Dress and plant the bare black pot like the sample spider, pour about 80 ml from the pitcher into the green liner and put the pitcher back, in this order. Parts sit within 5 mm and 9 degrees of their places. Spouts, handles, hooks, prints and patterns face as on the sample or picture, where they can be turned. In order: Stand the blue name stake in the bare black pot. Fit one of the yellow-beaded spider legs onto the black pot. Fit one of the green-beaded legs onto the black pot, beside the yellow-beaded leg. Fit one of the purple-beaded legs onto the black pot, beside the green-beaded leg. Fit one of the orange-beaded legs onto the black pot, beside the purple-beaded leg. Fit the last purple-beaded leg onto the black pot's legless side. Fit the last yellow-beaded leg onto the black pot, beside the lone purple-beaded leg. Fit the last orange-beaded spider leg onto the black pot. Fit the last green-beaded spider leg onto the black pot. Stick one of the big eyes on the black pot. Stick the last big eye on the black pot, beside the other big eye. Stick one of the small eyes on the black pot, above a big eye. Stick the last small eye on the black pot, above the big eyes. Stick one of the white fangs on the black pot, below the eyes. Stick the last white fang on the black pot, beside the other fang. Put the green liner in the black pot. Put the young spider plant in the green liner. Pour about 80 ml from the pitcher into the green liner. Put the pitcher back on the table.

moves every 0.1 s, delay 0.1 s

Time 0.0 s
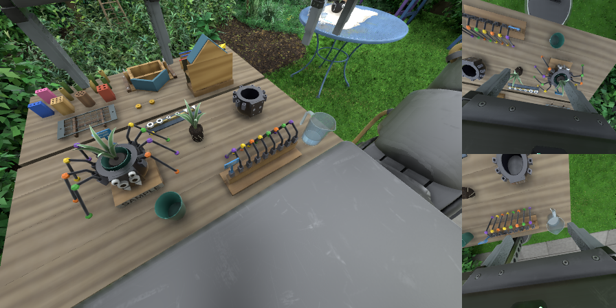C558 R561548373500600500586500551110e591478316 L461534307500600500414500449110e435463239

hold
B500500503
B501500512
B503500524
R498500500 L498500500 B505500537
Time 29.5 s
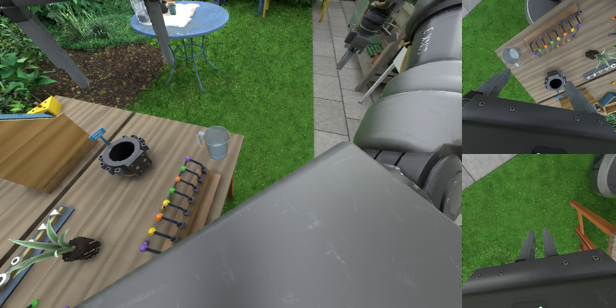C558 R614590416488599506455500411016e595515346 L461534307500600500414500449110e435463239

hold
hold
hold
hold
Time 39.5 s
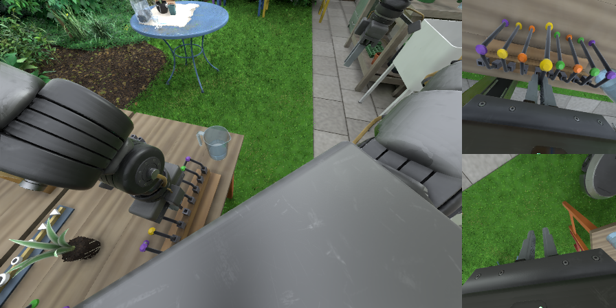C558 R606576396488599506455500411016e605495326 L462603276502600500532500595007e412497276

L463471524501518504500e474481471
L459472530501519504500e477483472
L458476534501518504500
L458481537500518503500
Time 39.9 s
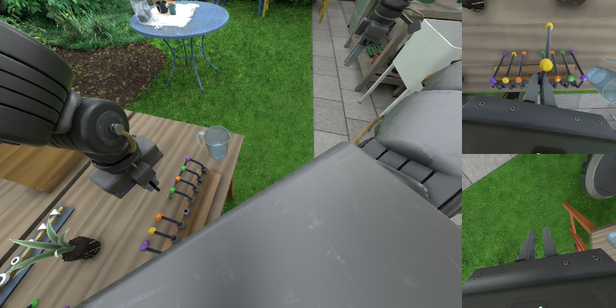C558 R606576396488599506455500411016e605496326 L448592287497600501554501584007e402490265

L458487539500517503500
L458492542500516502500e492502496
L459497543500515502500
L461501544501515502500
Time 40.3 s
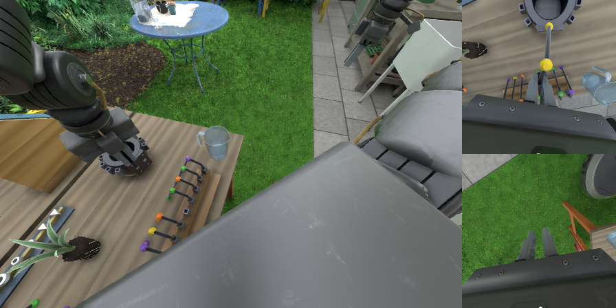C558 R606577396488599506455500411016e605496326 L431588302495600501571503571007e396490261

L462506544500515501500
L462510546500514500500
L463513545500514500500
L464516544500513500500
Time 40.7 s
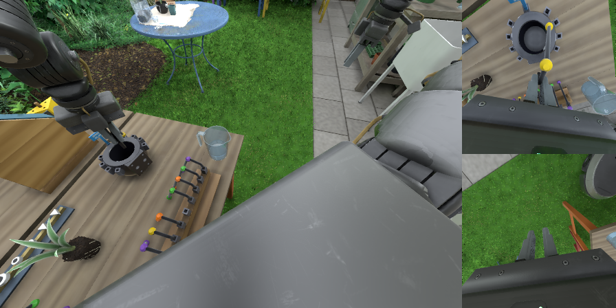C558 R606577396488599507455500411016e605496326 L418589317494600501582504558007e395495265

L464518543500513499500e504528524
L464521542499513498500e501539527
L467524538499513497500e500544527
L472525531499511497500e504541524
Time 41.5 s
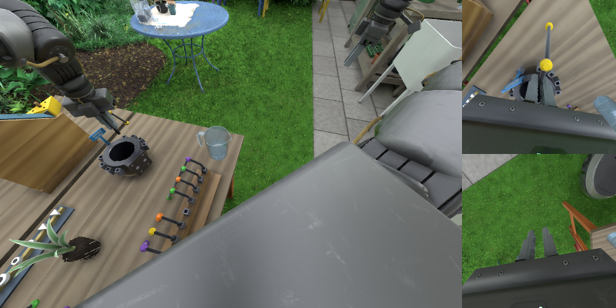C558 R606577396488599506455500411016e605496326 L395605343500600500595500531007e397519281

hold
L500500500
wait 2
L501504500
L501508501500499500500
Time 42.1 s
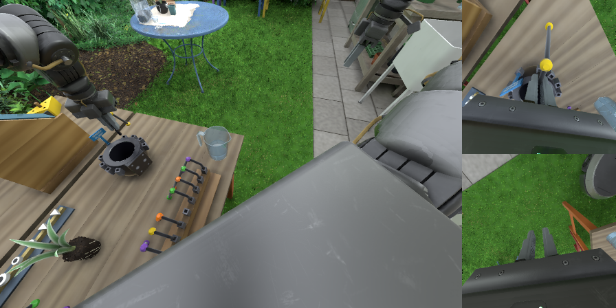C558 R606577396488599506455500411016e605496326 L395606344500600500595500531007e397521282

L501512501
L501513501
L501516500
L500516500
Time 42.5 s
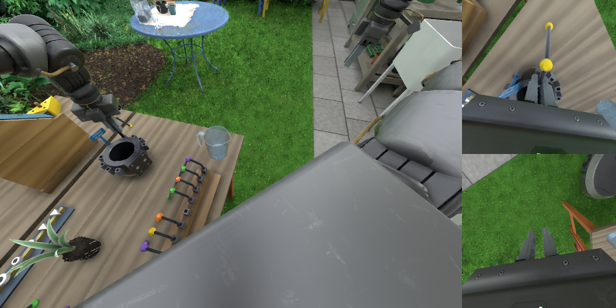C558 R606577396488599506455500411016e605496326 L395611344500600500595500532007e397523283

L500516500
L500515500
hold
L500505500
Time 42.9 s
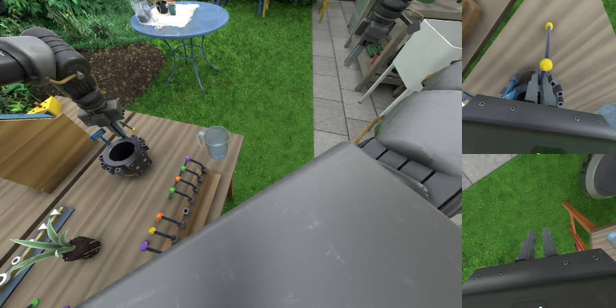C558 R606577396488599506455500411016e605496326 L395615344500600500595500532007e396527284

hold
hold
hold
hold
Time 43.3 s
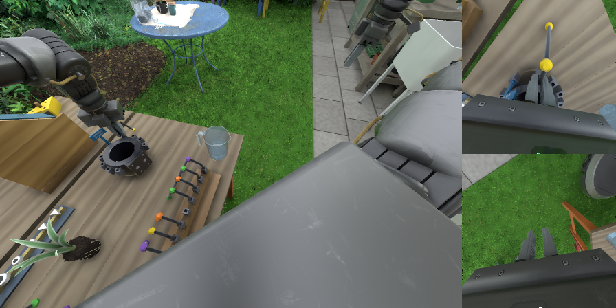C558 R606577396488599506455500411016e605496326 L395616344500600500595500532007e396527284

hold
hold
hold
hold
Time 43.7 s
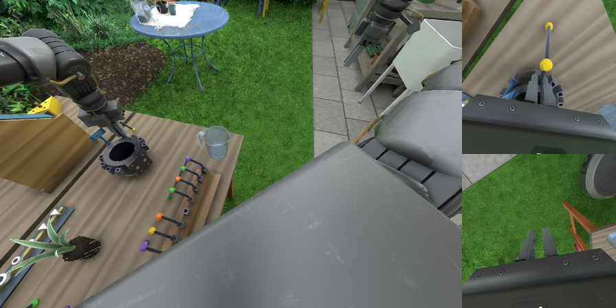C558 R606577396488599506455500411016e605496326 L395616344500600500595500532007e396527284

hold
hold
hold
hold
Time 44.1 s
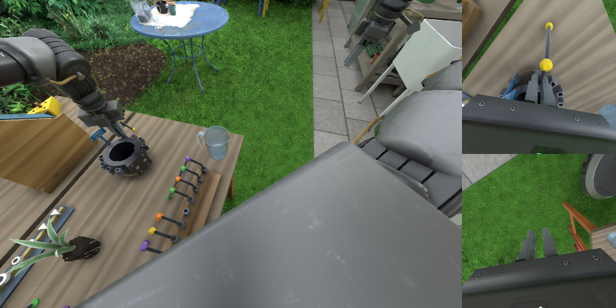C558 R606577396488599506455500411016e605496326 L395616344500600500595500532007e396527284

hold
hold
hold
hold
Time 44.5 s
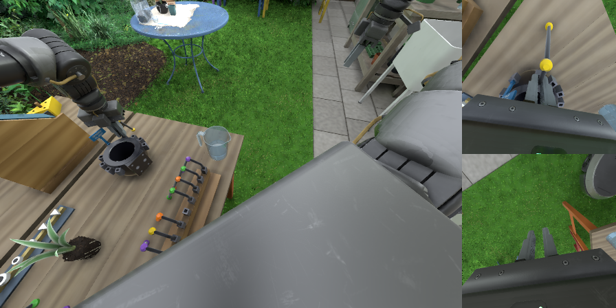C558 R606577396488599506455500411016e605496326 L395616344500600500595500532007e396527284

hold
hold
hold
hold
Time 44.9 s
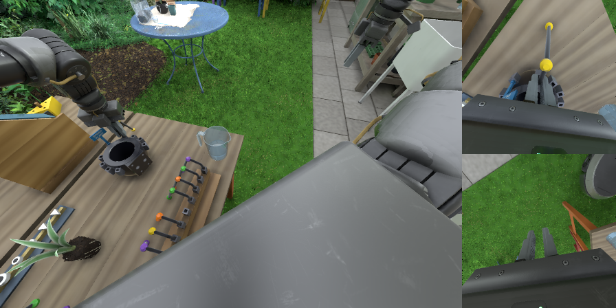C558 R606577396488599506455500411016e605496326 L395616344500600500595500532007e396527284

hold
hold
hold
hold
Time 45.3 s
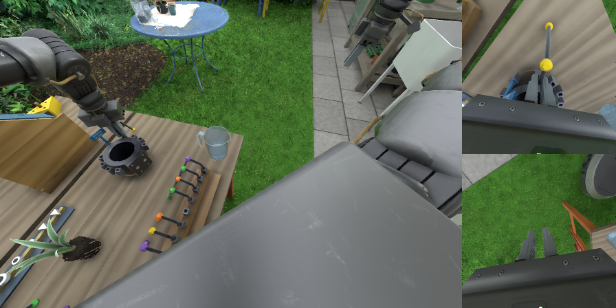C558 R606577396488599506455500411016e605496326 L395616344500600500595500532007e396527284

hold
hold
hold
hold
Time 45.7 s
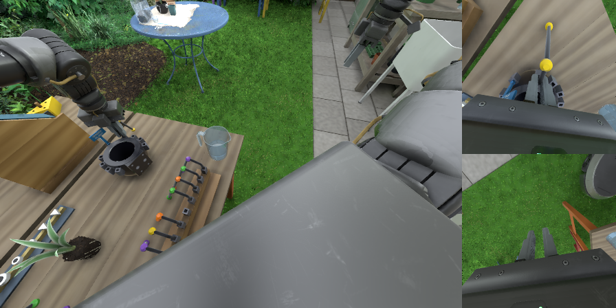C558 R606577396488599506455500411016e605496326 L395616344500600500595500532007e396527284

hold
hold
hold
hold
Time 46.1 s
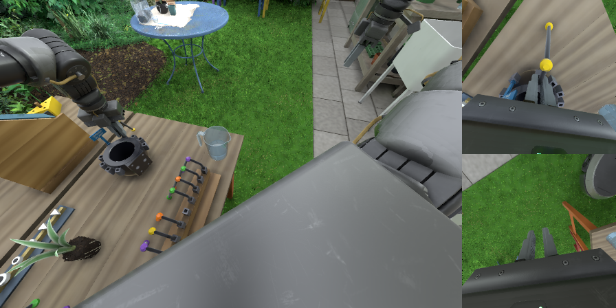C558 R606577396488599506455500411016e605496326 L395616344500600500595500532007e396527284

hold
hold
L500504500500500500511
hold
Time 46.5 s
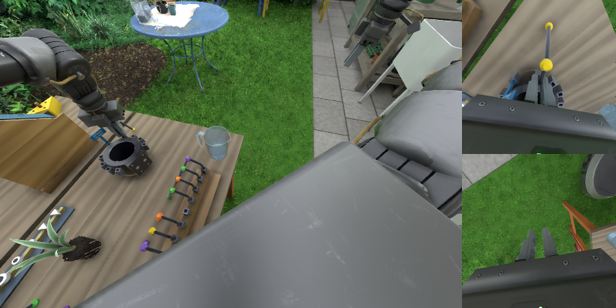C558 R606577396488599506455500411016e605496326 L395616344500600500595500532007e396527284

hold
hold
hold
L500495500
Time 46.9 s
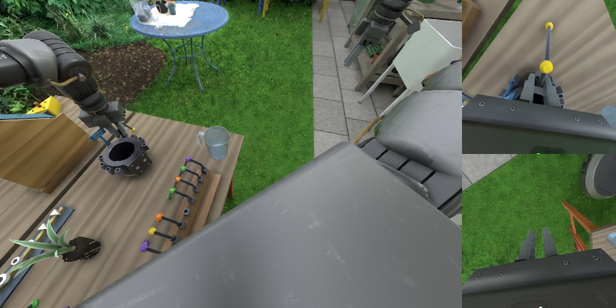C558 R606577396488599506455500411016e605496326 L395617344500600500595500532018e396527283

L500490500
L500485500
L500482500
L506483499500498500500
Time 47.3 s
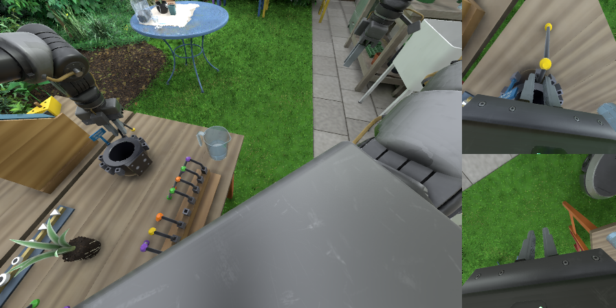C558 R606577396488599506455500411016e605496326 L395613344500600500595500532018e397526283

L515486498499494500500
L526488495499490501500
L535489493498486501506
L544490489498483501500
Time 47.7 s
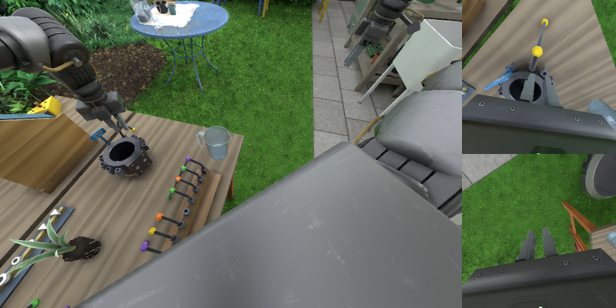C558 R606577396488599506455500411016e605496326 L400608343499600499592501538018e398522283

L550490486498481501500e512488501
L554491482499482501500e513484500
L555492479499483501500e515483500
L554495475499483501500e513486500
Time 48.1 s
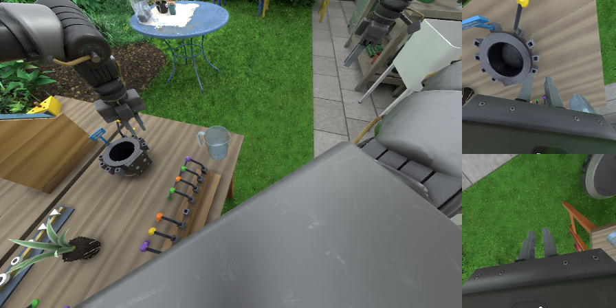C558 R606577396488599506455500411016e605496326 L419604338498600497581503559024e402517283

L553497473499483500500e511491501
L551498470499484500500e508495501
L549498468500484500500e510492500
L547499466500484500500e510492500
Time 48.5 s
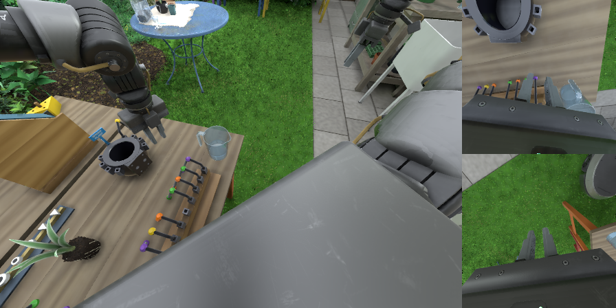C558 R606577396488599506455500411016e605496326 L439602328498600496566505575024e407513283

L547500463500484499500e509495501
L545499461500483498500
L543498461501482498500
L538498465501483498500
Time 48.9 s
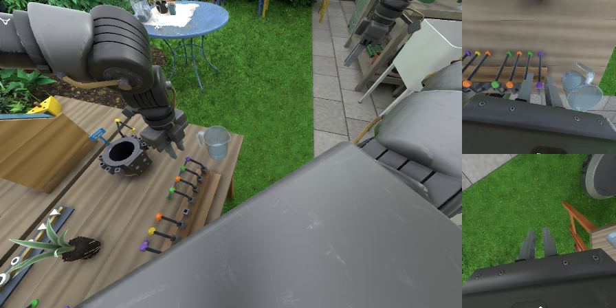C558 R606577396488599506455500411016e605495326 L460601312499600497545503589024e410511283

L531498470502485497500
L523501478501489497500
L514504487500493498500
L507505494
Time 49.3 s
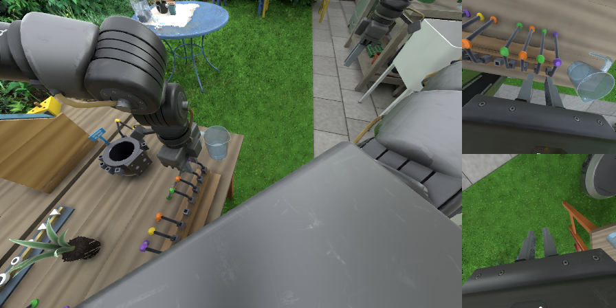C558 R606576396488599506455500411016e605495326 L471601302503600499529500596024e413512285

L502503498
hold
hold
hold
L500506500
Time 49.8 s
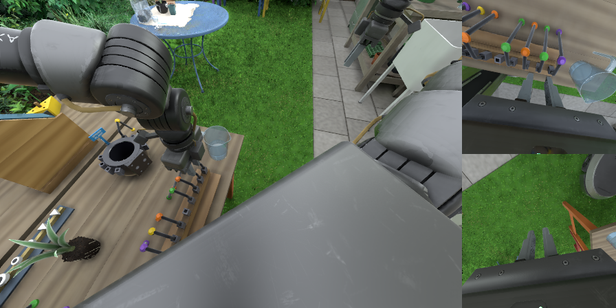C558 R606576396488599506455500411016e605495326 L472602301503600499527500596024e414513286

L501513500501500500500
L502523499
L501528499e503518508
L500527499e502517507
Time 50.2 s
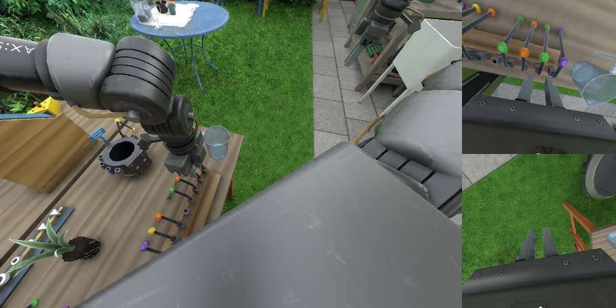C558 R606576396488599506455500411016e605495326 L473607301503600499527500596024e414516287

L500520500
L500510500
hold
hold
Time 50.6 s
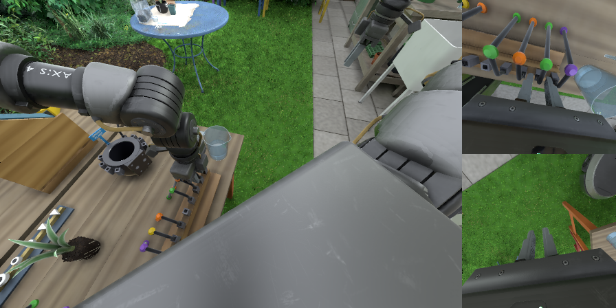C558 R606576396488599506455500411016e605495326 L473615301503600499527500596024e415522290

L500500499500500500476
hold
hold
hold
hold
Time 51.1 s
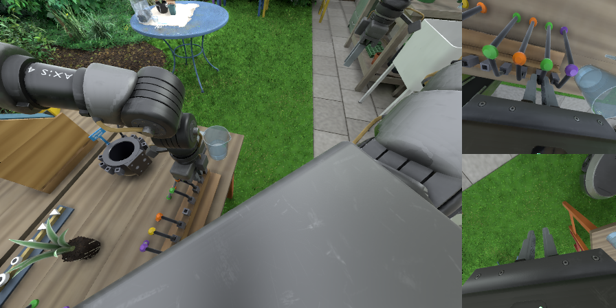C558 R606576396488599506455500411016e605495326 L473615300503600499527500596008e415522290

hold
L500499500
L500494500
L500488500
L499483500
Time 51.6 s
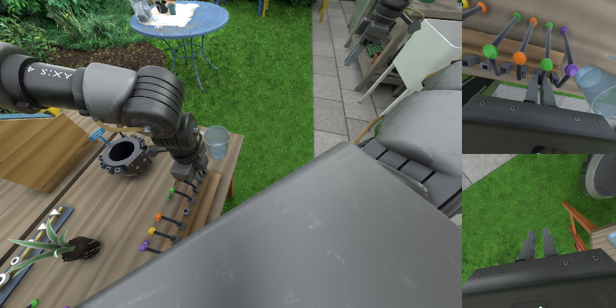C558 R606576396488599506455500411016e605495326 L473614300503600499527500596007e415521289

L498481500500501500500
L495484501500504499500
L490488502500507499500
L484491504500511499500
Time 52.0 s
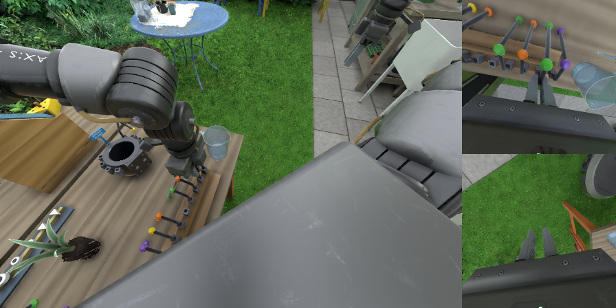C558 R606576396488599506455500411016e605495326 L472608301504600500529499596007e414517287

L479490506501515500500
L474490510501518500500
L471490513501520500500
L467491517501521499500
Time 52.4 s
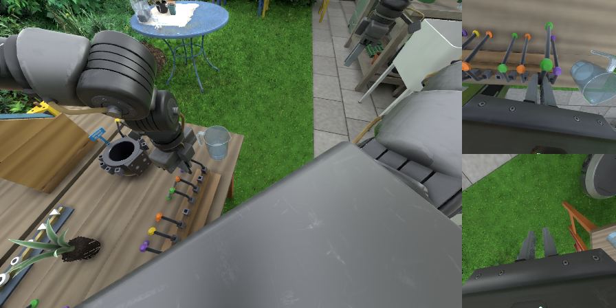C558 R606576396488599506455500411016e605495326 L466604302504600500543499590007e407514284

L465492520502521499500e480491486
L462494524502521500500
L461496526502520500500
L461498528501520501500
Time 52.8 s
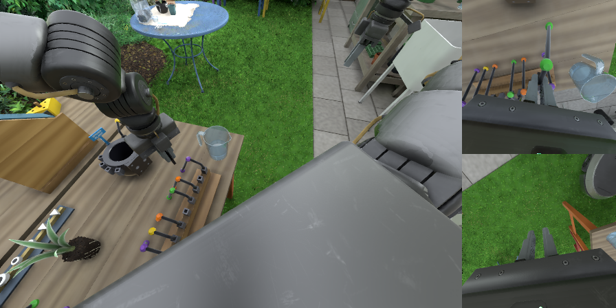C558 R606576396488599506455500411016e605495326 L451601311505600500569497572007e399511278

L460499530501521501500
L460501532501521501500
L459503533502521501500
L459504532502521501500
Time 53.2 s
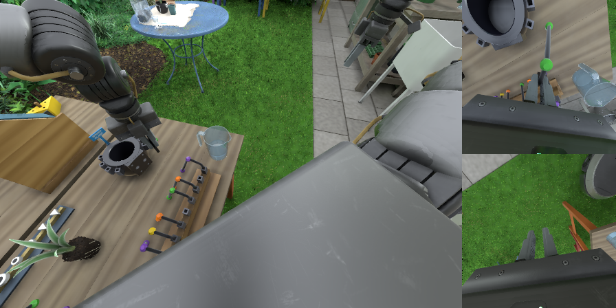C558 R606577396488599506455500411016e605496326 L436601322505600499586496550007e396511277

L460504531502521501500e506501504
L462504529501521501500
L464504527501521502500
L467505523501521502500
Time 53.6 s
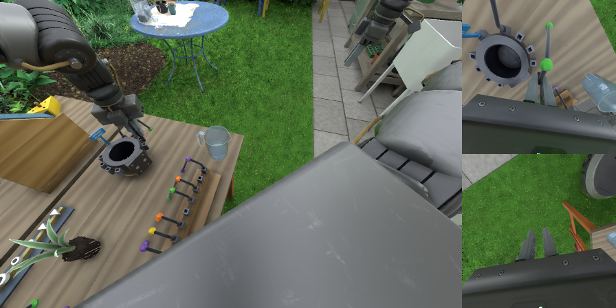C558 R606576396488599506455500411016e605495326 L420602335504600500597497525007e398512278

L469505520501521502500
L474504515501518502500e505511508
L479503511501516502500e502512507
L485505507500511501500e500512505
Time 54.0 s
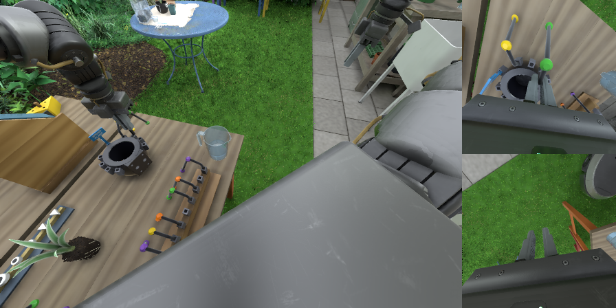C558 R606576396488599506455500411016e605495326 L408604343501600500600499497007e401515281

L490505504500507501500e500509504
L495504501
hold
L499500500500501500500
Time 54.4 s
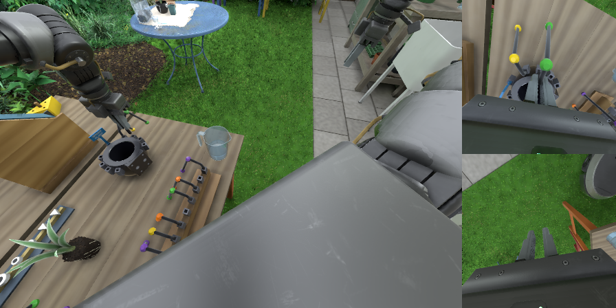C558 R606577396488599506455500411016e605496326 L404606345500600500599500486007e401519283

hold
L500500500
hold
hold
hold
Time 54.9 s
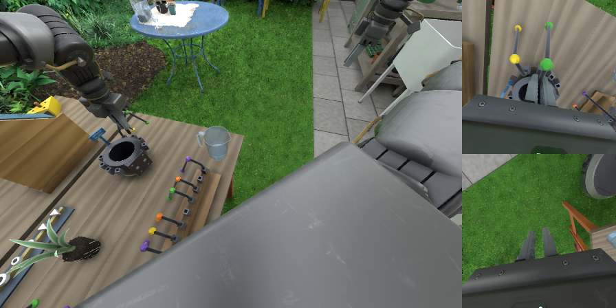C558 R606577396488599506455500411016e605496326 L403606345500600500599500485007e401519283

L501503499
L503507499
L503512499
L501514500
L500515500
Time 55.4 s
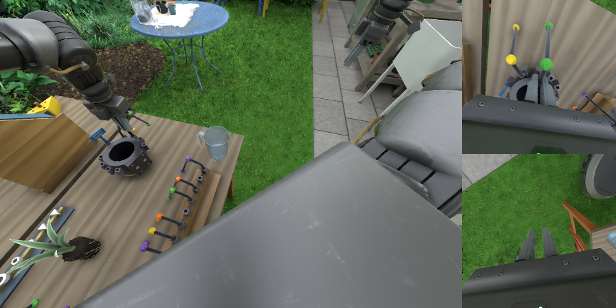C558 R606577396488599506455500411016e605496326 L404609345500600500599500485007e401520283

L499516500
L500516500
L500515500
hold
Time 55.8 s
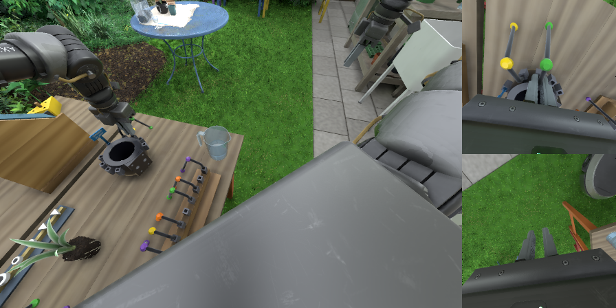C558 R606577396488599507455500411016e605496326 L404614345500600500599500485007e400524285

L500505500
hold
hold
hold
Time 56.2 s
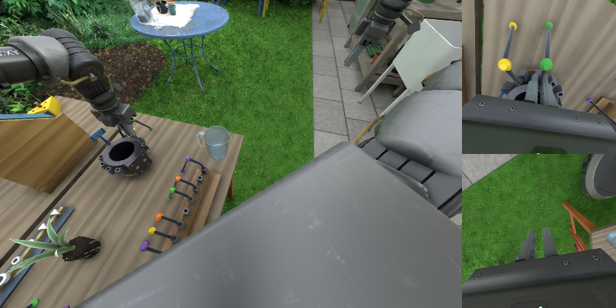C558 R606577396488599506455500411016e605496326 L404616345500600500599500485007e400525285

hold
hold
hold
L500503500500500499511
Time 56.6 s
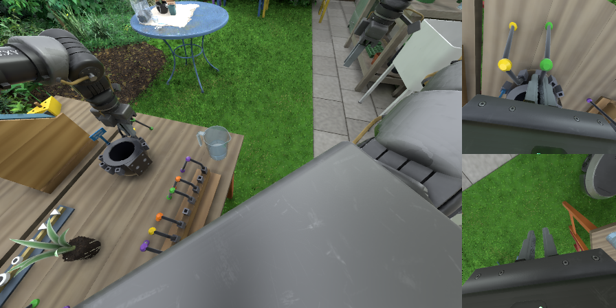C558 R606577396488599506455500411016e605496326 L404616345500600500599500485007e400525285

hold
hold
hold
hold
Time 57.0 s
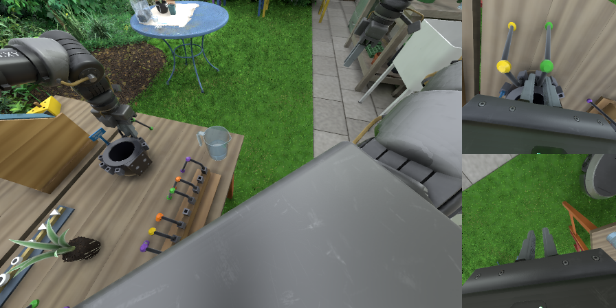C558 R606577396488599506455500411016e605496326 L404616344501600500599499485018e400525284

L500494500
L500489500
L500484500
L501483499500499500500
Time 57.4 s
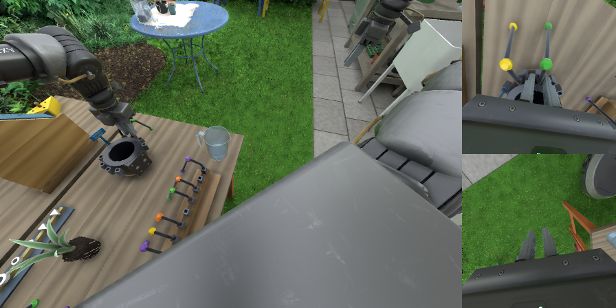C558 R606577396488599506455500411016e605496326 L404614345501600500599499485018e400524284

L504485497500496500500
L507490494500493500500
L511493491500489500500
L515493488500485500506
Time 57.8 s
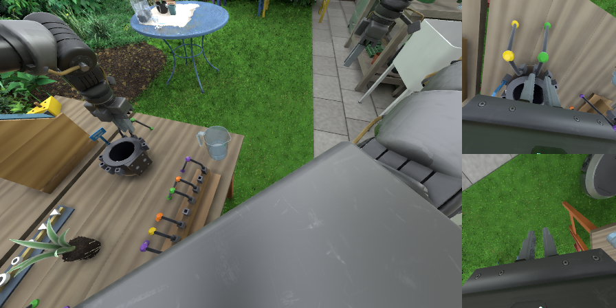C558 R606577396488599506455500411016e605496326 L405609344500600500600500490018e400520283

L521493485500481499500
L526493483500480499500
L530494481499480499500
L533494479499480499500
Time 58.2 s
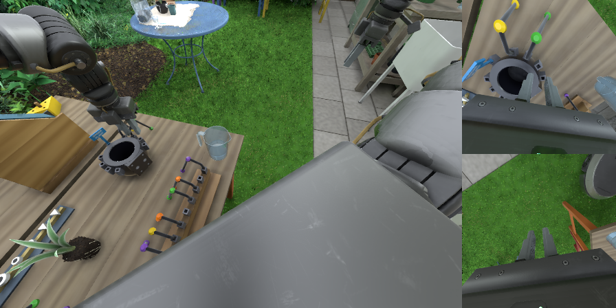C558 R606577396488599506455500411016e605496326 L415606337501600501599499517024e396518280

L537495478499479499500
L540496478499479499500e503494499
L542496478499479499500e509490501
L543496478499479499500e512491503
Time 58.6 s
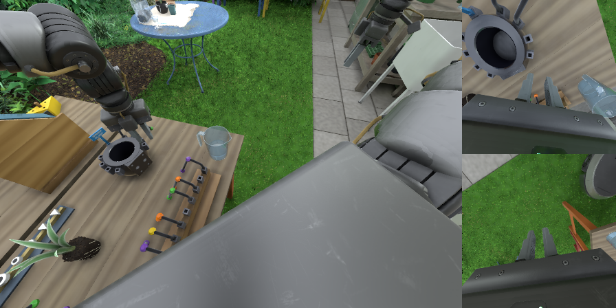C558 R606577396488599506455500411016e605496326 L427604330502600500592498540024e395517279

L545497478499479500500
L545498479499479500500
L544498479499479499500e517500508
L543499481499480499500e521493507
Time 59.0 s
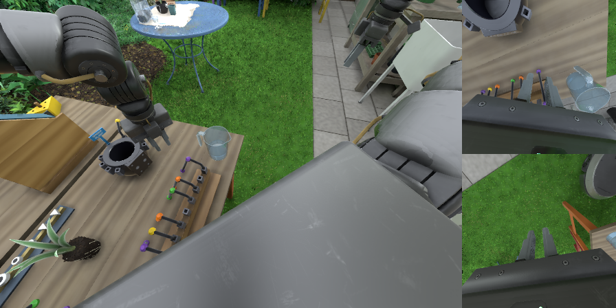C558 R606577396488599506455500411016e605496326 L446603321502600500575498567024e400515281

L541499482499480499500e524492507
L540498483499479500500
L536499485499479500500
L532499487499480500500
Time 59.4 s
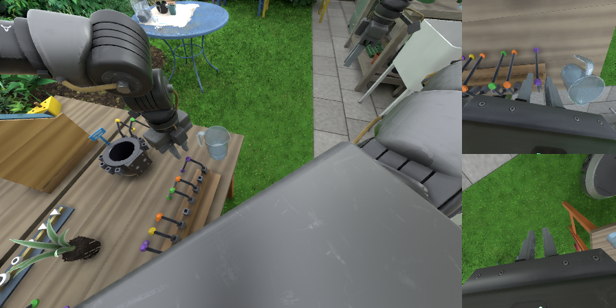C558 R606577396488599506455500411016e605496326 L462602314503600500553499584024e409513284

L527500489499482499500
L521500491499484499500
L515501494499488500500
L511501496499492500500
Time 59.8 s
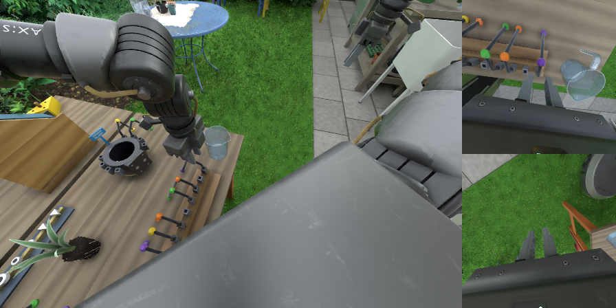C558 R606577396488599506455500411016e605496326 L472602310503600499532499595024e416514287

hold
hold
hold
hold
